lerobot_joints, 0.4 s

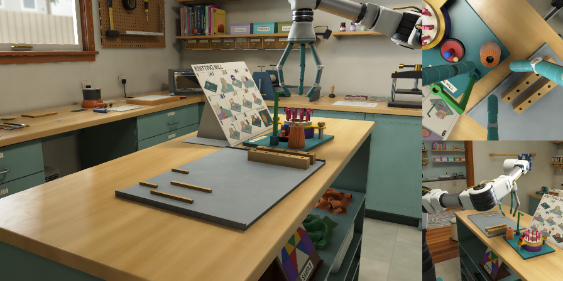R joints 121 70 -96 93 -80 107 108, 494 -391 186, 0 1 -100, -9 100 1, 54, tips 0 -33 199, 29 16 199, -29 17 200. Torso joints 278. Camera 278 780 311, 39 -89 -23, -92 -39 -1
{"j1.pos": 120.9, "j2.pos": 70.2, "j3.pos": -96.3, "j4.pos": 92.8, "j5.pos": -80.4, "j6.pos": 107.1, "j7.pos": 108.3, "grip.pos": 31, "thumb_x.pos": 0.0, "thumb_y.pos": -33.2, "thumb_z.pos": 199.2, "index_x.pos": 29.0, "index_y.pos": 16.3, "index_z.pos": 199.5, "middle_x.pos": -29.0, "middle_y.pos": 17.0, "middle_z.pos": 199.9, "t1.pos": 278.1}

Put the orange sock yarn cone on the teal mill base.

{"j1.pos": 122.6, "j2.pos": 69.0, "j3.pos": -94.8, "j4.pos": 91.5, "j5.pos": -79.5, "j6.pos": 110.3, "j7.pos": 108.6, "grip.pos": 31, "thumb_x.pos": 0.0, "thumb_y.pos": -33.3, "thumb_z.pos": 199.2, "index_x.pos": 28.4, "index_y.pos": 16.6, "index_z.pos": 199.5, "middle_x.pos": -29.1, "middle_y.pos": 17.1, "middle_z.pos": 199.9, "t1.pos": 278.0}
